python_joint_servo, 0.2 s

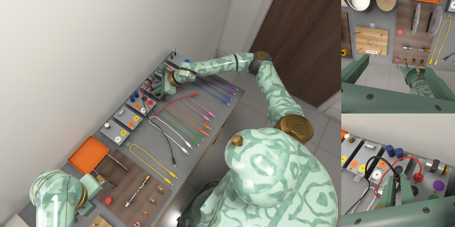R joints 97 47 -93 97 -119 46 4, 645 -149 107, 54 46 -71, 66 -75 2, 11. L joints -2 127 33 111 164 -109 72, 416 328 314, 0 0 -100, 0 -100 0, 110. Torso joints 238. Base. Camera 215 219 974, 30 -34 -89, -74 -67 0
right.servo_j([1.690, 0.812, -1.627, 1.699, -2.073, 0.806, 0.065])
right.gripper.move(0.011)
left.servo_j([-0.032, 2.220, 0.582, 1.931, 2.860, -1.908, 1.250])
left.gripper.move(0.110)
torso.move(0.238)
base.move(0.000, 0.000, 0.000)

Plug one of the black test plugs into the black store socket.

right.servo_j([1.688, 0.725, -1.620, 1.593, -2.038, 0.811, 0.030])
right.gripper.move(0.000)
